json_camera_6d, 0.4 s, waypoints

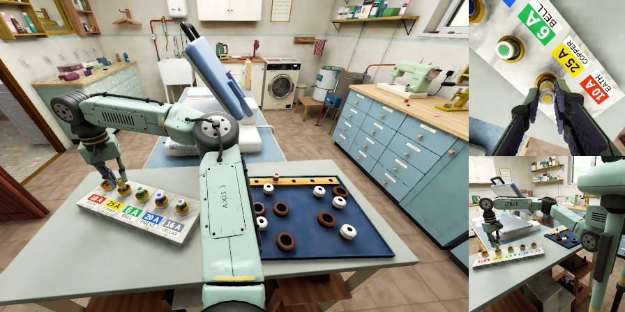R -386 75 566, 0 80 60, -89 28 -37, 20. Base. Camera 503, 0 -80 -60
{"arm": {"position": [-0.386, 0.075, 0.566], "rotation": [0.460, 0.535, -0.709, -0.888, 0.276, -0.368], "gripper": 0.020}, "base": [0.000, 0.000, 0.000]}

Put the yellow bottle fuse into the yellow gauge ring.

{"arm": {"position": [-0.386, 0.080, 0.569], "rotation": [0.460, 0.535, -0.709, -0.888, 0.277, -0.367], "gripper": 0.017}, "base": [0.000, 0.000, 0.000]}
